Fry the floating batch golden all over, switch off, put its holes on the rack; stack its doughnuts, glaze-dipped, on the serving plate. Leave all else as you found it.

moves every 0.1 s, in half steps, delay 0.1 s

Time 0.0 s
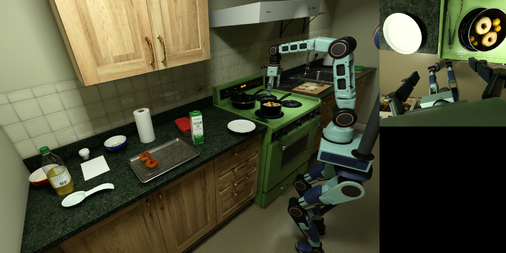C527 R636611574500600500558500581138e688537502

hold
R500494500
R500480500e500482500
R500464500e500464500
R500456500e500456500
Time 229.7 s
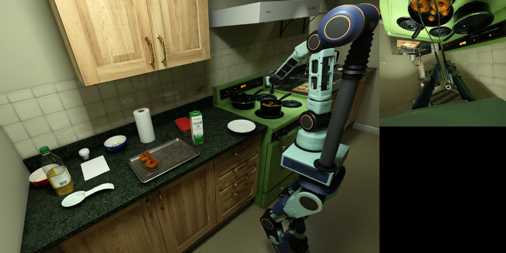C527 R646600605527531591404516523025e644524474

R526500514505518515500
R528502512507522518500
R531502510508524520500
R531504510508522520500
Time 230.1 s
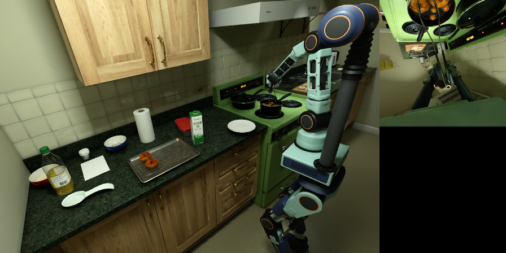C527 R653600608537531587408502539025e643524479

R531508510508522520500
R525514507507520518500
R511534504504514511500
R500552500503508505500
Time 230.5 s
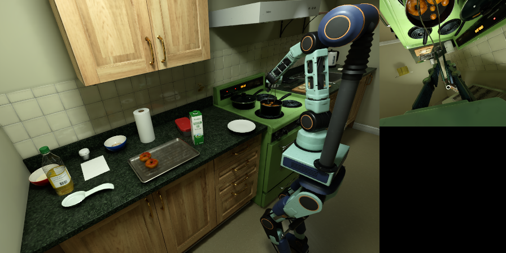C527 R658604610545533583415488551025e641526485

R494558499502502502500
R497552495503500505500
R515536487509500514500
R534526476514500523500
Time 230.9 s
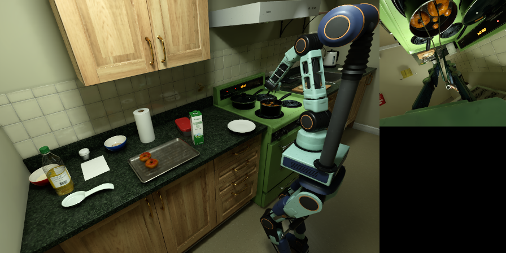C527 R658616608544532584416481551025e640528492

R543522472517500528500
R538526473517500528500
R529524479513500525500
R522518484510500519500
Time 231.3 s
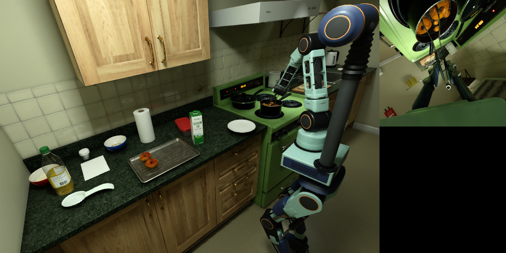C527 R666621603538530587422459548025e644528491

R512510492506500509500
hold
R500500500500502500500
R500498500500502500490
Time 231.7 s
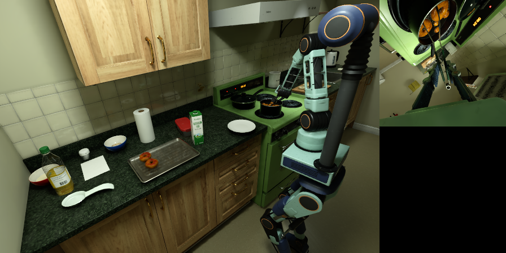C527 R668622602537530588424455547025e645528492

hold
hold
hold
hold
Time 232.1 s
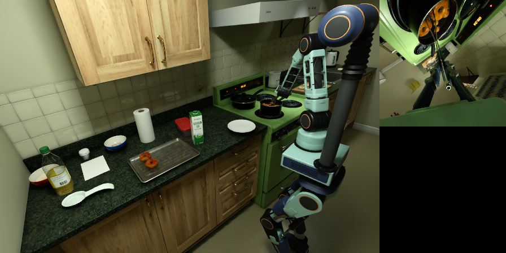C527 R668622602537530588424455547017e645528492

hold
R500496500500500498500
R495478503497500493500
R491458506492502488500
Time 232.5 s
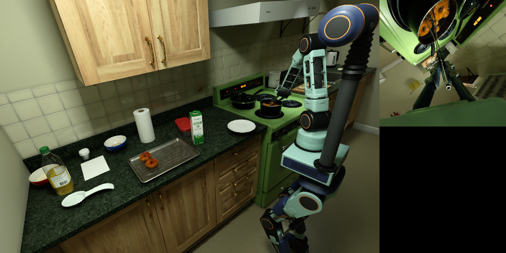C527 R668620603538529588423457547017e645528490

R486440509488504481500
R480438516486504477500
R470454524483504474500
R461474529481504472500
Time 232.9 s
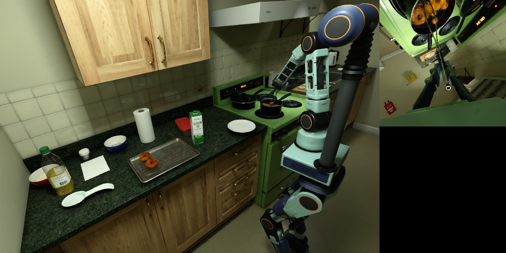C527 R663608606545532583419475553017e642526484

R457488532482504470500
R459494532484504470500
R458498534482504470500e477522552
R458500534482504470500
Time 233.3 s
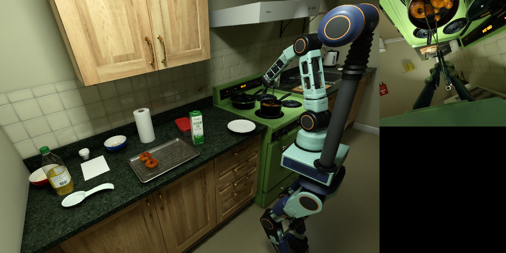C527 R653607613555532577419501558017e637529494

R458504534484504470500
R458506534483504472500
R458512534481504472500
R460516535484504470500
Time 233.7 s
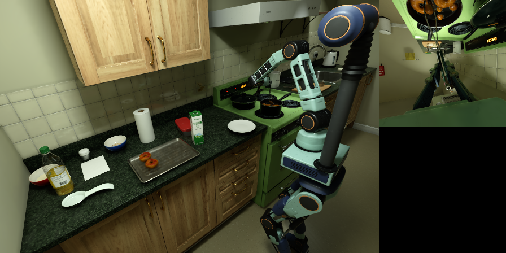C527 R644608620565529570424527559017e629537506

R462526533484504470500
R470536528483504472500
R478550518488502479500
R488560508493500486500
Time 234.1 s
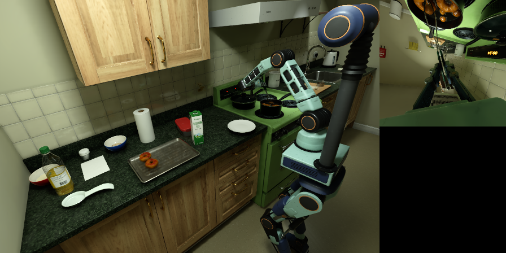C527 R638616626573523565434548557017e620548518

R493558503494500489500
R498546502496500491500
R500526502497500495500
R500508500498500500511
